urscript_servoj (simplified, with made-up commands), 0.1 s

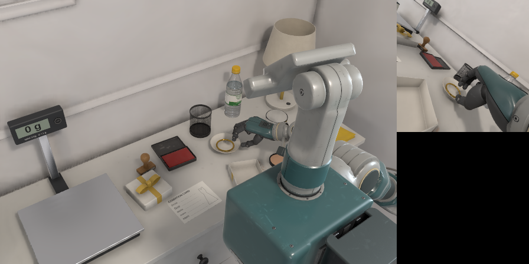R joints -10 49 5 103 93 -30 -48, 526 -298 59, 49 26 -83, 73 40 56, 21, tips 15 29 124, 24 64 125, 6 64 125, -10 40 66, -22 39 59. Torso joints 748. Camera -225 409 965, 62 -44 -65, -56 -83 2
servoj([-0.1768, 0.8568, 0.0807, 1.7979, 1.6246, -0.5202, -0.8361])
rq_move(200)
set_thumb([0.015, 0.029, 0.124])
set_index([0.024, 0.064, 0.125])
set_middle([0.006, 0.064, 0.125])
set_ring([-0.010, 0.040, 0.066])
set_little([-0.022, 0.039, 0.059])
set_torso([0.748])

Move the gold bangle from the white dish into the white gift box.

servoj([-0.1779, 0.7961, 0.0847, 1.7541, 1.6747, -0.5285, -0.9600])
set_little([-0.021, 0.039, 0.059])
